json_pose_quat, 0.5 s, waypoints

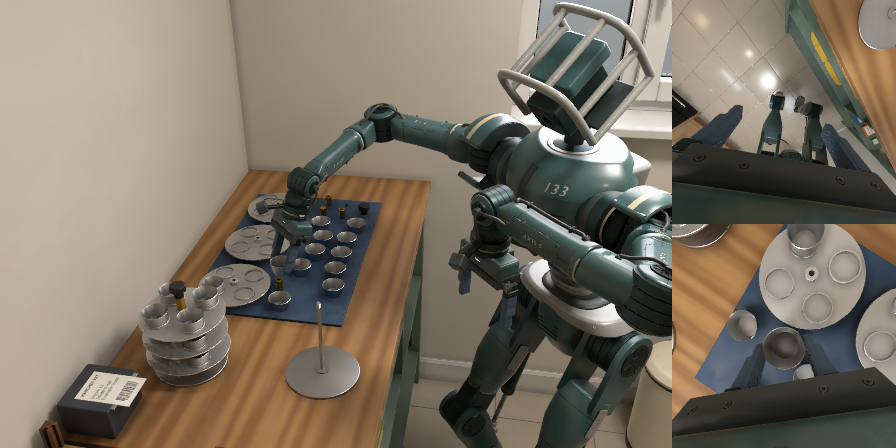R 518 -407 85, 36 3 -93, 10 -100 1, 53. L 329 126 235, 0 0 -100, 0 -100 0, 110. Base. Camera 1015 917 1021, -38 -77 -51, -89 46 -4
{"right": {"position": [0.518, -0.407, 0.085], "rotation": [0.006, -0.982, -0.048, -0.182], "gripper": 0.053}, "left": {"position": [0.329, 0.126, 0.235], "rotation": [0.000, 1.000, 0.000, 0.000], "gripper": 0.110}, "base": [0.000, 0.000, 0.000]}

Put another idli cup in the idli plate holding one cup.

{"right": {"position": [0.607, -0.492, 0.092], "rotation": [-0.024, -0.979, 0.081, -0.185], "gripper": 0.043}}
